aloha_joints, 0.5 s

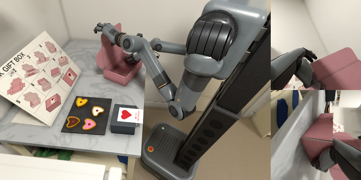R joints -6 22 -28 110 32 -37 -83, 532 -99 27, 77 -3 -63, 3 100 -1, 7, tips 17 35 123, 24 58 124, 6 59 124, -14 60 122. L joints -7 1 -26 124 -24 -36 34, 566 85 264, 68 -28 -67, -71 -7 -70, 83, tips 16 3 124, 28 -96 125, 6 -96 125, -17 -97 121. Torso joints 735. Base. Camera 33 660 646, 35 -61 -71, -84 -55 6
[-0.121, 0.026, -0.457, 2.158, -0.413, -0.633, 0.594, 0.86, 0.016, 0.003, 0.124, 0.028, -0.096, 0.125, 0.006, -0.096, 0.125, -0.017, -0.097, 0.121, -0.103, 0.379, -0.493, 1.924, 0.564, -0.641, -1.446, 0.07, 0.017, 0.035, 0.123, 0.024, 0.058, 0.124, 0.006, 0.059, 0.124, -0.014, 0.060, 0.122, 0.735, 0.000, 0.000, 0.000]

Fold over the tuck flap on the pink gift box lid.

[0.021, 0.060, -0.385, 1.801, -0.681, -0.333, 0.947, 0.88, 0.017, 0.003, 0.124, 0.028, -0.096, 0.125, 0.006, -0.097, 0.125, -0.017, -0.096, 0.121, -0.109, 0.382, -0.506, 1.881, 0.584, -0.554, -1.500, 0.00, 0.017, 0.043, 0.121, 0.024, 0.056, 0.123, 0.006, 0.057, 0.123, -0.014, 0.057, 0.120, 0.735, 0.000, 0.000, 0.000]
